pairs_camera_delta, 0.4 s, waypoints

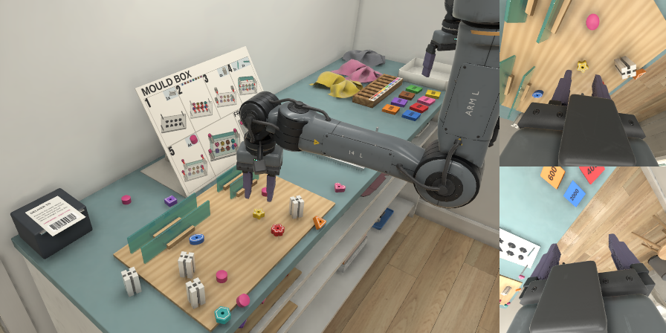R 601 -300 1253, -1 82 57, 98 -11 18, 94. L 22 61 930, 0 83 56, 98 12 -18, 41. Base. Camera 655, 1 -82 -57

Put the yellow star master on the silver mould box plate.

R: position x=+0 y=+0 z=+0 | L: position x=-2 y=+43 z=+32 rotation rx=+0.0 ry=-0.1 rz=+0.1 | base forward=+0 left=+0 turn_left=+0.0
